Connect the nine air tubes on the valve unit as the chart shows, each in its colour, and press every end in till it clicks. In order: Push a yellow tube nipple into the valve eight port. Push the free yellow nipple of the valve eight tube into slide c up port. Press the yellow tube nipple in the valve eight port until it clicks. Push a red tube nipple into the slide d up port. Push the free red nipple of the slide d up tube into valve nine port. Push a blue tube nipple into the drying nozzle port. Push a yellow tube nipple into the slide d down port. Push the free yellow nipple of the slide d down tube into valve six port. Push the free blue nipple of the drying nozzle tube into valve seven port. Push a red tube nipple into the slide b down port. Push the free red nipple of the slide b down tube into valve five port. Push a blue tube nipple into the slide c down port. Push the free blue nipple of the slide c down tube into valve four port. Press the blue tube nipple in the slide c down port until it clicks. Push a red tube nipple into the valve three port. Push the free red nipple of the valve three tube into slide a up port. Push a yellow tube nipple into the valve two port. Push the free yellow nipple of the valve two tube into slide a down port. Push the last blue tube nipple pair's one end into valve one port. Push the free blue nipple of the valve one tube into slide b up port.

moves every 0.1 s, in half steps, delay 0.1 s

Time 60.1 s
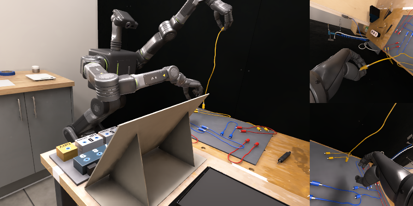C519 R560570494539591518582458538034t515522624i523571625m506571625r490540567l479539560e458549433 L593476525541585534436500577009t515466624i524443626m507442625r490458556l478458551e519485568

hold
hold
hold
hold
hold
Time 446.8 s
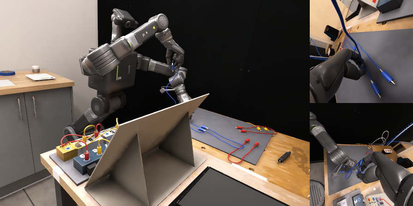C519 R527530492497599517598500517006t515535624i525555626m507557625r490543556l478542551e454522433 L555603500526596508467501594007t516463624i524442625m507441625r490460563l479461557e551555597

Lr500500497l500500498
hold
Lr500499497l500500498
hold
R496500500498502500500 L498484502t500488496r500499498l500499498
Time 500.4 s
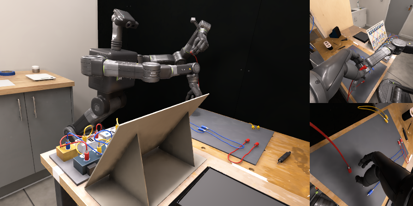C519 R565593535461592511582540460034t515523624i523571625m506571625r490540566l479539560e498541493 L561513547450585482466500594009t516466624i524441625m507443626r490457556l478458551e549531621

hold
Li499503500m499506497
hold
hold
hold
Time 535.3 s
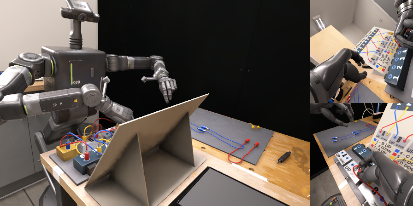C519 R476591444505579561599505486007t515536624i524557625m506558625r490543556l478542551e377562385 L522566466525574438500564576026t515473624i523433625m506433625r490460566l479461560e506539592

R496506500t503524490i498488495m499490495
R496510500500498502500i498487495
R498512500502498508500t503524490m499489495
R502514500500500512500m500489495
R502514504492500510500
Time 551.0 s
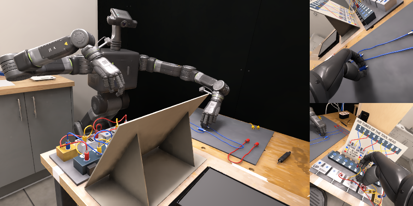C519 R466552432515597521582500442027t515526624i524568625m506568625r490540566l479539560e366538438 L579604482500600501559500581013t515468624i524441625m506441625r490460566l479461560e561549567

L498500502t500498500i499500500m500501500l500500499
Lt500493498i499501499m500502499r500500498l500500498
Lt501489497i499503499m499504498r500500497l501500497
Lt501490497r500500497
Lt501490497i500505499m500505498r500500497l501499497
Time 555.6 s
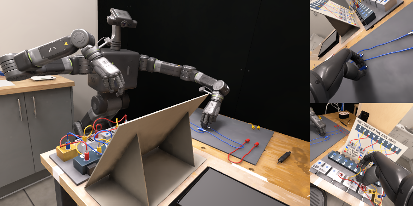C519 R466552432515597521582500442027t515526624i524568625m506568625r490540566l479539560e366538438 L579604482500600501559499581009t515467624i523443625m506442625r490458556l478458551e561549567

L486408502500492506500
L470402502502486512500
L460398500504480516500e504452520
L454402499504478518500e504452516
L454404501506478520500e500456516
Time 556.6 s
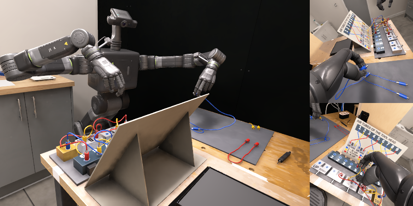C519 R466552432515597521582500442027t515526624i524568625m506568625r490540566l479539560e366538438 L559558481474597503530505595009t515467624i523442625m506442625r490457556l478458551e562529575

L450408501506476522500
L450408501506476522500
L450408501504476520500
L450410503504476520500e488454510
L456418503504480518500e488460506
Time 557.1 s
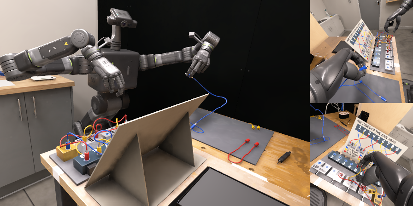C519 R466552432515597521582500442027t515526624i524568625m506568625r490540566l479539560e366538438 L545534481457590500508504600009t515467624i523442625m506442625r490457556l478458551e561519577

L462432502504482514500e488464504
L470448502504486512500
L478458502502490510500
L488474502500494506500
hold
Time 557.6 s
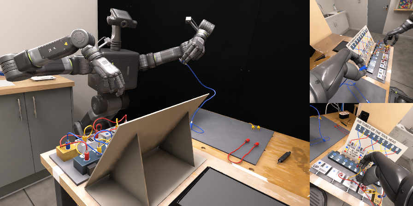C519 R466552432515597521582500442027t515526624i524568625m506568625r490540566l479539560e367538438 L537520481447585497495501600009t515467624i523442625m506442625r490457556l478458551e558511578

L500498504500500500500
hold
hold
hold
hold
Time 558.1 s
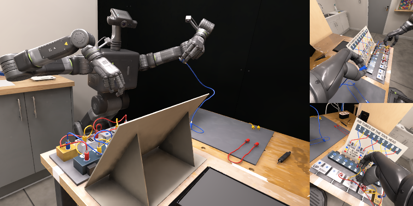C519 R466552432515597521582500442027t515526624i524568625m506568625r490540566l479539560e367538438 L537519481447585497494500600009t515467624i523442625m506442625r490457556l478458551e558510578

B500500504
B499500516
B499500534
B498499551
B498499561
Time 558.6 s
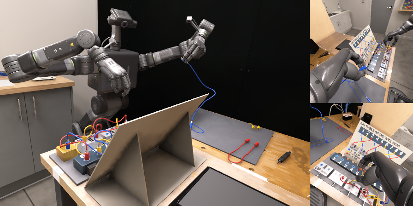C519 R473552434514597522585500448027t515526624i524568625m506568625r490540566l479539560e372538435 L541519487447585493488500599009t515467624i523442625m506442625r490457556l478458551e557510584

B498499565
B498499561
B498499550
B499500535
B500500516
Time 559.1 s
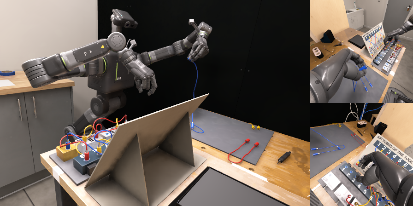C519 R497552445509597524594500467027t515526624i524568625m506568625r490540566l479539560e398538424 L552519511450585482468501595009t515467624i523442625m506442625r490457556l478458551e547510609

hold
hold
hold
hold
hold
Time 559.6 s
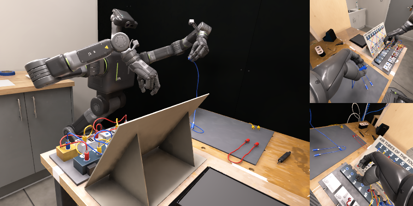C519 R498552445508597525595500468027t515526624i524568625m506568625r490540566l479539560e402538423 L553519512450585482466500594009t515467624i523442625m506442625r490457556l478458551e545510612

hold
hold
hold
R526504518494494500500t500498500i500502500m500502500 L500488516
R556510535486488500500t500497500i500503500m500503500 L502478530
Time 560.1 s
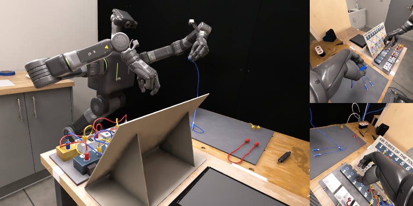C519 R499552445508597524595500468027t515526624i524568625m506568625r490540566l479539560e401538423 L553519512450585482466500594009t515467624i523442625m506442625r490457556l478458551e545510612

R581516551482482502500m500503500 L506472538
R589520555480480502500 L506476536
R593522557478480502500 L504476532
R593522557478480500500 L502478530
R589524557478482500500e608492523 L500478528
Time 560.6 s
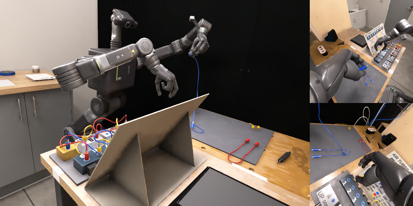C519 R520558457503600509599498484033t514523624i524571625m506571625r490540566l479539560e426539422 L554514520450585482466501594009t515467624i523442625m506442625r490457556l478458551e544510616

R587528559480482500500e602492529 L500480526
R587530561482484500500 L500480526
R585532561484484500500 L502482524
R583536561484486500500 L500484522
R581538561486486500500 L500486518
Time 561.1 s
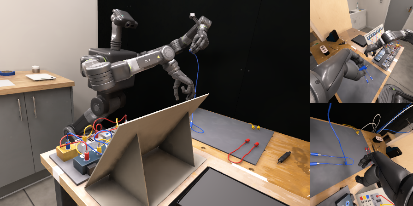C519 R543566471502600493600498500033t514523624i524571625m506571625r490540566l479539560e452538430 L555509527450585481466501594009t515467624i523442625m506442625r490457556l478458551e543509619

R579540561488488500500 L498486518
R575540559488488498500 L500484516
R567536553488490498500e565504555
R557530545490490500500
R544522533492492498500 L496498500
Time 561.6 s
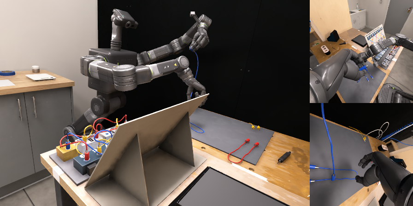C519 R562576486502598482599500510033t514523624i524571625m506571625r490540566l479539560e473540444 L556507530450585482466501594009t515467624i523442625m506442625r490457556l478458551e543508621

R532518526496494498500
R516508514498498498500
hold
hold
R496498498
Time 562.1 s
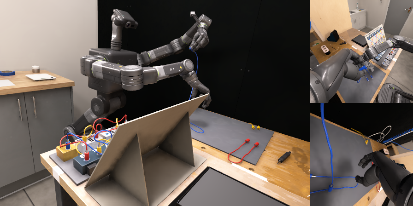C519 R569579490503598479599500514033t514523624i524571625m506571625r490540566l479539560e479541451 L556507531450585482466501594009t515467624i523442625m506442625r490457556l478458551e543508621

hold
hold
hold
R496498498 L496498496
Le498492498
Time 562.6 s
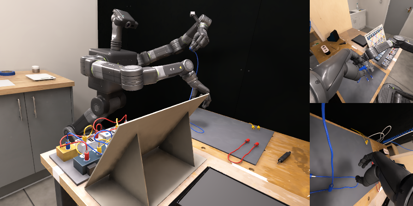C519 R569579490503598479599500514033t514523624i524571625m506571625r490540566l479539560e479541451 L556507530450585482466501594009t515467624i523442625m506442625r490457556l478458551e543508621

hold
hold
R496498500
hold
R490500498502504502500 Lt499491497i499505498
R480504494508514506500
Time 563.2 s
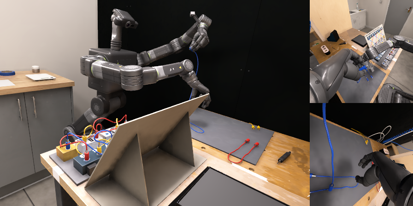C519 R568579490503598479599500513033t514523624i524571625m506571625r490540566l479539560e479541451 L556507530450585482466501594009t515467624i523442625m506442625r490457556l478458551e542507621

R470510490512524510500
R464516488516528512500
R460518488516532512500
R458518486518534512500
R458518488518532514500
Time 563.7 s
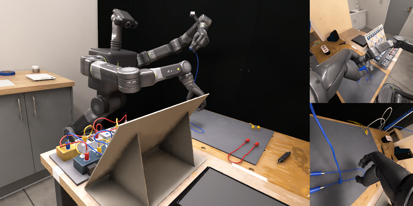C519 R560583488491599492599509491033t514523624i524571625m506571625r490540566l479539560e477543448 L556507530450585482466501594009t514467624i523443625m506442625r490457556l478458551e542507621

R460520490518532514500
R462524494516530512500e488510488 Lt501490497i500503499m500506497
R466528500514526510500
R476532506510518508500
R486534518
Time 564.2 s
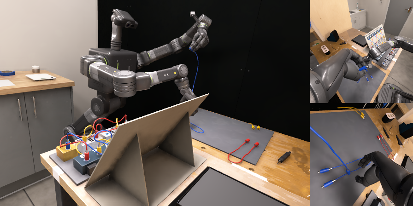C519 R551590488481598510592521468033t514523624i524571625m506571625r490540566l479539560e473547444 L556507530450585482466501594009t514467624i523443625m506442625r490457556l478458551e542507621

R494528520
hold
hold
hold
R498508514t501502500i500498500m500498500
R500520528t501505500r500500499l500500499
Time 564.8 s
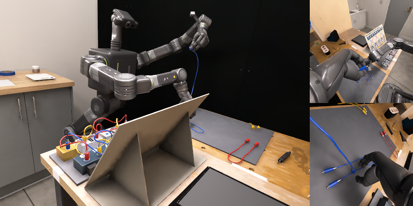C519 R550595491480597512592523467033t514523624i524571625m506571625r490540566l479539560e473550445 L556507530450585482466501594009t514467624i523443625m506442625r490457556l478458551e542507621

R498530528t500501500r500501500
R498528514 Lt502490497
R496520504
hold
Rr500499500
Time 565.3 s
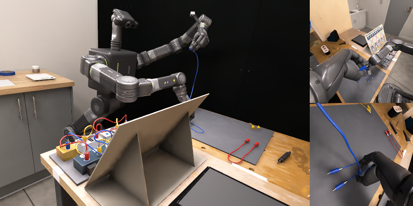C519 R550601495480597512592523467030t515524624i524569625m506569625r490541566l479539559e475554448 L556507530450585482466501594009t515467624i523443625m506442625r490457556l478458551e542507621

Rt500502500i500498500m500497500
Rt500504500i500496500m500495500
Rt500504500i500495500m500495500
Rt500504500i500495500m500495500
Rt500504500i500495500m500495500
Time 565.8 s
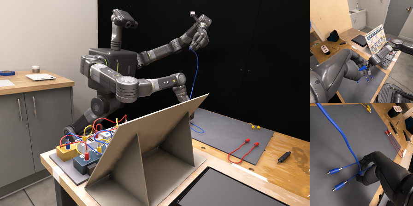C519 R550601495480597512592523467023t515527624i524565625m506565625r490540566l479539559e475554448 L556507530450585482466501594009t515467624i523443625m506442625r490457556l478458551e542507621

Rt500504500i500495500m500495500
Rt500504500i500495500m500495500
Rt500504500i500495500m500496500
Rt500504500
Rt500502499i500499499m500498499
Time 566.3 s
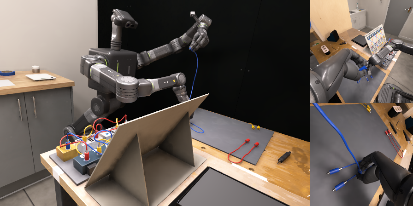C519 R550601495480597512592523467010t515533624i524558626m506558626r490540566l479539559e475554448 L556507530450585482466501594009t515467624i523443625m506443625r490457556l478458551e542507621

Rt501507498i499497499m500496498r500501498l500500499
Rt501513496i499495498m500494497r500500497l500500497
Rt501514496i499494498m500494497r500500497l501500497
Ri499493498m500493497r500500497
Rr500500497l501501498
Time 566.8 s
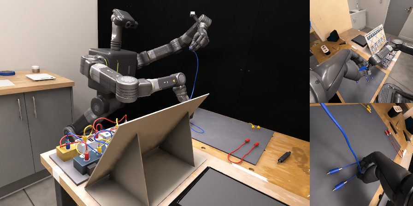C519 R550601495480597512592523467007t516535624i524557625m506557625r490540563l479539557e475554448 L556507530450585482466501594009t515467624i523443625m506443625r490457556l478458551e542507621

Rr500500497l500500498
Rt501513496m499493497r500500497l500500498
Rr500500497l500500498
hold
hold
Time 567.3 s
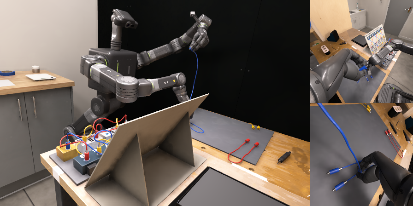C519 R550601495480597512592523467007t516534624i524556625m506557625r491540559l479539553e475554448 L556507530450585482466501594009t515467624i523443625m506443625r490457556l478458551e542507621

Rr499501498l500501499
hold
hold
Rt500513496r500502499l500501499
hold
hold
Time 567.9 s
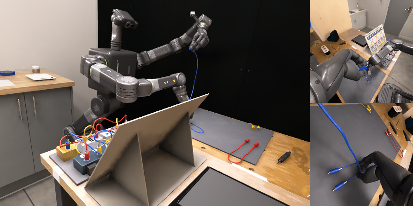C519 R550601495480597512592523467007t516535624i524556625m506557625r490541557l478541552e475554448 L556507530450585482466501594009t515467624i523443625m506443625r490457556l478458551e542507621

hold
hold
hold
hold
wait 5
R496488500 L500516500498510496500
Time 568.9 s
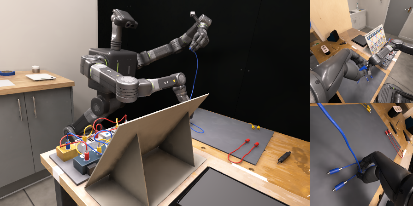C519 R550601495480597512592523467007t515535624i524556625m506557625r490542556l478541551e475554448 L556507530450585482466501594009t515467624i523442625m506443625r490457556l478458551e542507621

R496476500 L506534500496522492500
R498468498 L510550500494532490500
R500466498 L512554498494536488500
R502462496 L512560498494538488500
R506458492t501512496m500494498 L510558498494540488500t500490497i499504499m500504498
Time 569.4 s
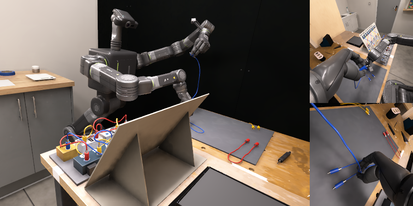C519 R550596495480597512592523467007t515535624i524556625m506557625r490542556l478541551e475551447 L558516530452587488485506599009t515467624i523442625m506443625r490457556l478458551e545513619

R510460488500502498500 L510558500492538488500e514532478
R516464484500504496500e504476500 L510558500492538488500e514526478
R520466478500504496500i498495498m499494497 L510560500492538488500e512526474
R522468476500504494500 L510558498494538488500
R522472476 L510558498494538488500
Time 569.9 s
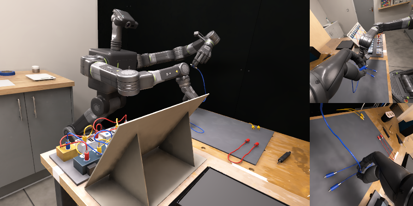C519 R554587492482598512591521465007t515535624i524556625m507557626r490542556l478541551e476546447 L562532531459591497520512597009t515467624i523442625m507442625r490457556l478458551e549521613

R522474476500504494500 L510558500494538488500
R524474476500504494500i499493497m500494497 L512558500492538488500
R524474476500504494500 L512556500492538488500
R524476476502504494500 L510558502494538488500
R524476474502504494500t500513495 L510558502494538488500e502518466
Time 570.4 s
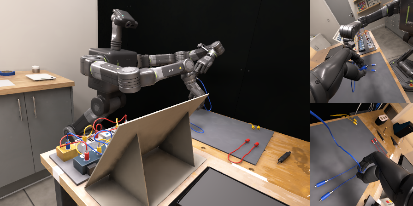C519 R561581486487598513591517462007t515535624i523556625m506556625r490542556l478541551e477543448 L566548531469595503553515584009t515467624i523442625m507442625r490457556l478458551e551529605

R526476472500504494500i499494498 L510558500494538488500e500516466
R526474474500504494500 L510558500492538486500
R524476476500504494500 L510560502492538486500
R524476476500504492500 L510560502492538488500
R522478478 L510562502494538488500
